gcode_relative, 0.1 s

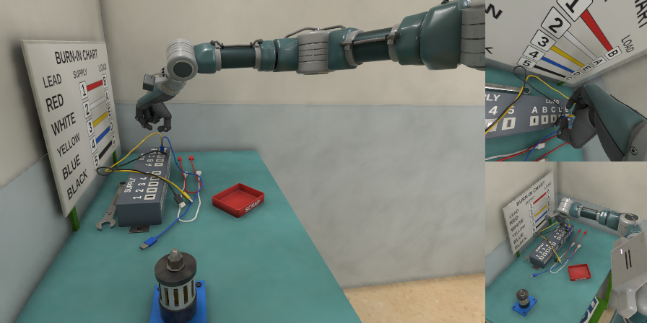R 614 -558 967, -9 -16 -98, 84 -54 2, 10, tips 17 29 106, 18 65 108, 6 43 74, -10 41 66, -21 39 60. Base. Camera 516 203 1194, -18 -91 -39, -98 17 4

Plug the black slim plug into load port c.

G91 G1 X0.0 Y0.9 Z0.8 A0.9 B-0.3 C-0.6 S9.6
